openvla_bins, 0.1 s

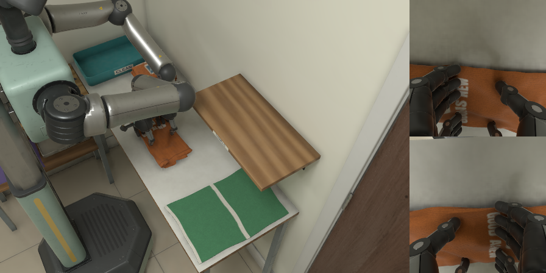R -248 0 1719, 3 58 81, -55 -67 50, 51, tips 0 -36 145, 23 34 146, 0 34 147, -23 34 147. L -162 -45 1755, -6 63 77, 56 67 -50, 52, tips 0 36 145, 23 -34 147, 0 -34 147, -23 -34 147. Base. Camera 2130, 1 -62 -78

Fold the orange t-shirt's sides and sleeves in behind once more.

128 129 129 128 128 128 105 128 128 128 128 128 128 128 128 128 128 128 128 128 128 129 128 128 128 105 128 128 128 128 128 128 128 128 128 128 128 128 128 128 128
